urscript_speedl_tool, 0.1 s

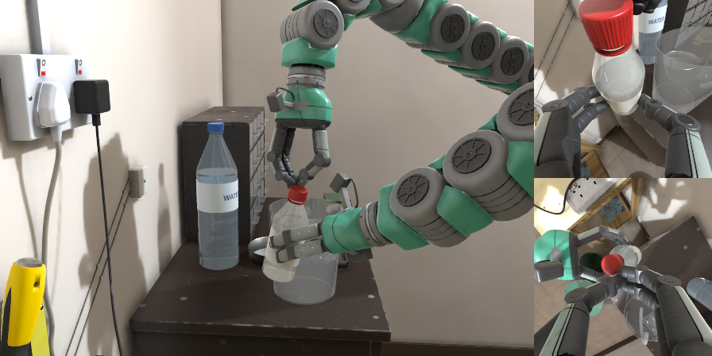R 47 184 730, -9 97 -21, -80 5 59, 0, tips 0 -3 140, 12 3 140, -12 3 141. L 43 282 703, -66 46 59, 72 19 66, 40, tips 0 27 144, 12 -34 146, -12 -26 146. Camera 435, 0 23 97, 100 0 0

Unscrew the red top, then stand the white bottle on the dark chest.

speedl(in_tool([-0.004, 0.000, -0.001, 0.03, 0.00, -1.94]), a=5) # right
rq_move(254) # right
set_thumb([0.000, 0.009, 0.003]) # right
set_index([0.000, 0.000, 0.000]) # right
set_middle([0.000, -0.014, -0.002]) # right
speedl(in_tool([-0.002, -0.003, -0.003, 0.00, 0.00, 0.00]), a=5) # left
rq_move(205) # left
set_thumb([0.000, 0.000, 0.000]) # left
set_index([0.000, 0.000, 0.000]) # left
set_middle([0.000, 0.000, 0.000]) # left
